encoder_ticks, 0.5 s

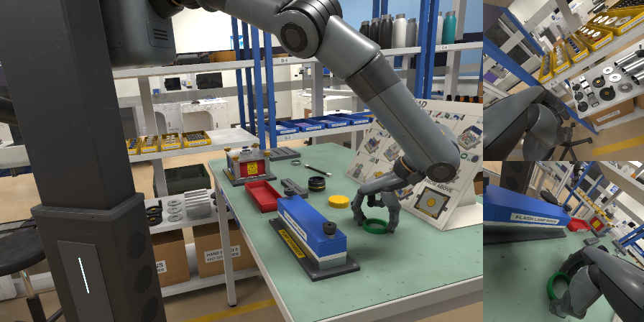R joints -27 63 -30 39 -28 69 26, 109 -604 17, 0 -1 -100, 48 88 -1, 50, tips 17 12 123, 26 77 125, 6 79 125, -13 40 64. L joints -39 49 -23 121 -19 -59 96, 301 375 88, 0 -1 -100, -71 -70 1, 12, tips 16 -32 123, 25 -61 124, 6 -61 125, -13 -40 67. Torso joints 860. Base. Camera -589 -522 377, 91 31 -28, 30 -95 -8
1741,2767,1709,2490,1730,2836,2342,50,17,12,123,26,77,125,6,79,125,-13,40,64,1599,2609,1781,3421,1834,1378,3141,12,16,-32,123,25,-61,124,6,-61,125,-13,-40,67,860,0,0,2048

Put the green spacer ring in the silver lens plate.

1713,2786,1725,2528,1734,2825,2355,34,18,28,122,25,69,124,6,70,123,-13,41,58,1599,2609,1781,3421,1833,1378,3141,12,16,-32,123,25,-61,124,6,-61,124,-13,-40,67,860,0,0,2048
